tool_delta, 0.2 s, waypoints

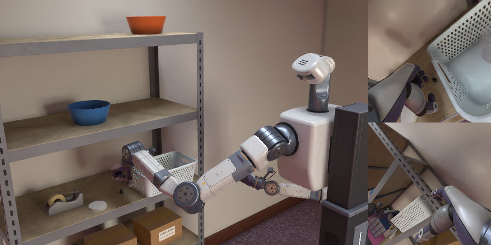R 183 709 1595, -95 -4 -31, -28 -39 88, 96, tips 15 -12 123, 21 106 124, 4 106 125, -13 107 122, -28 104 102. L -268 702 1482, -2 100 3, 61 3 -79, 17, tips 17 -24 106, 17 -70 108, 6 -43 74, -10 -40 66, -22 -39 60. Base. Camera 1562, 0 27 96, 100 2 0

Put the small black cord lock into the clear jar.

R457495478480497501500i500500500r500500500 L498479516499499500501t500500500i500501500m500499500r500500500l501500500
